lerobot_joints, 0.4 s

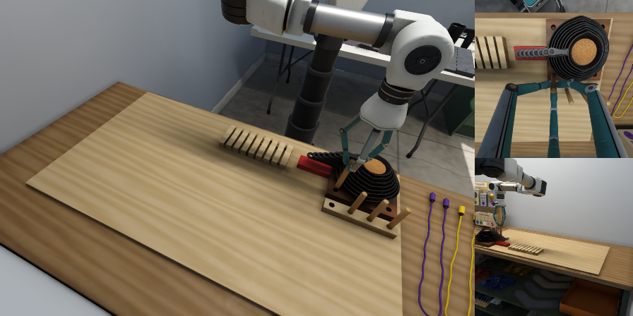R joints 69 44 -79 102 75 -89 33, 580 -202 147, -1 1 -100, 91 41 0, 10, tips 0 -12 199, 9 5 200, -10 5 199. Torso joints 486. Base. Camera 916 -596 596, -66 18 -73, 20 98 6
{"j1.pos": 69.1, "j2.pos": 43.8, "j3.pos": -79.1, "j4.pos": 102.0, "j5.pos": 75.1, "j6.pos": -89.0, "j7.pos": 32.8, "grip.pos": 6, "thumb_x.pos": 0.0, "thumb_y.pos": -12.2, "thumb_z.pos": 199.1, "index_x.pos": 9.2, "index_y.pos": 5.1, "index_z.pos": 199.7, "middle_x.pos": -9.5, "middle_y.pos": 5.4, "middle_z.pos": 199.3, "t1.pos": 486.0, "forward.pos": 0.0, "left.pos": 0.0, "turn_left.pos": 0.0}

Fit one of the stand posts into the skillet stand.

{"j1.pos": 67.1, "j2.pos": 43.3, "j3.pos": -79.8, "j4.pos": 100.5, "j5.pos": 73.4, "j6.pos": -86.8, "j7.pos": 32.1, "grip.pos": 0, "thumb_x.pos": 0.0, "thumb_y.pos": -6.4, "thumb_z.pos": 197.2, "index_x.pos": 0.2, "index_y.pos": -0.1, "index_z.pos": 196.2, "middle_x.pos": -1.5, "middle_y.pos": 1.1, "middle_z.pos": 196.1, "t1.pos": 486.0, "forward.pos": 0.0, "left.pos": 0.0, "turn_left.pos": 0.0}
